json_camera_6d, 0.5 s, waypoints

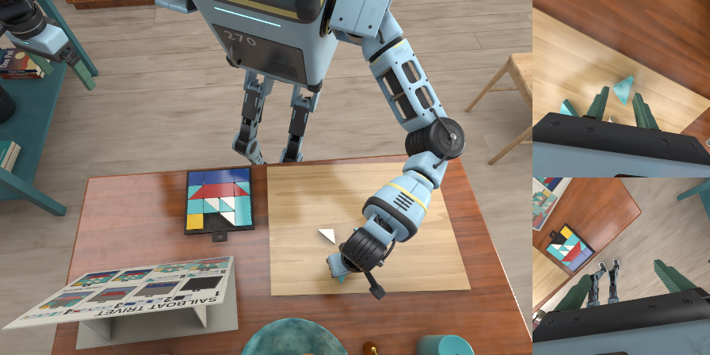R -438 -225 698, 3 45 89, -91 -35 21, 110. L 209 244 845, 3 45 89, -97 24 -9, 42. Camera 918, -2 -45 -89
{"right": {"position": [-0.438, -0.225, 0.698], "rotation": [-0.408, 0.818, -0.405, -0.913, -0.353, 0.206], "gripper": 0.110}, "left": {"position": [0.209, 0.244, 0.845], "rotation": [0.252, 0.860, -0.443, -0.967, 0.237, -0.090], "gripper": 0.042}}

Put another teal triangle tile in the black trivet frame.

{"right": {"position": [-0.438, -0.225, 0.698], "rotation": [-0.408, 0.818, -0.405, -0.912, -0.354, 0.206], "gripper": 0.110}, "left": {"position": [0.209, 0.252, 0.863], "rotation": [0.252, 0.860, -0.444, -0.967, 0.241, -0.082], "gripper": 0.042}}
